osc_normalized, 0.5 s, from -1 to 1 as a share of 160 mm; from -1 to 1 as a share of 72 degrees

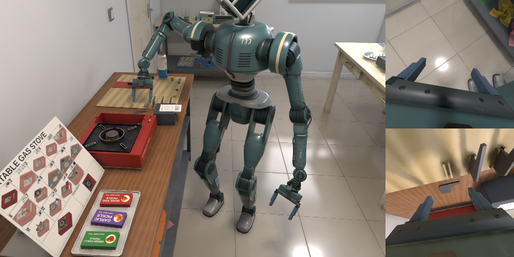R 220 -506 861, 45 21 -87, -42 91 0, 86. L 224 370 468, 51 -17 -84, -35 -94 -2, 110. Base. Camera 1339 557 1618, -71 -46 -53, -54 84 -1

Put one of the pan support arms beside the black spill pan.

[0.127, 0.043, -0.228, 0.005, 0.004, -0.012, -0.55, 0.000, 0.000, 0.000, 0.000, 0.000, 0.000, -1.00, 0.000, 0.000, 0.000]
